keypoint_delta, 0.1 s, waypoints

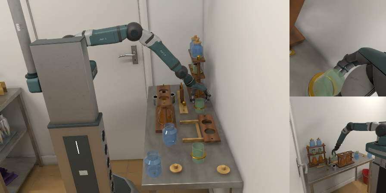R 274 769 1480, 0 100 0, 99 0 11, 59, tips 15 9 125, 24 83 125, 6 83 125. Base. Camera 847, -4 43 90, 100 9 0

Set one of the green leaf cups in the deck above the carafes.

R500500499513500504488500500t500506500i500492500m500492500 B500500500
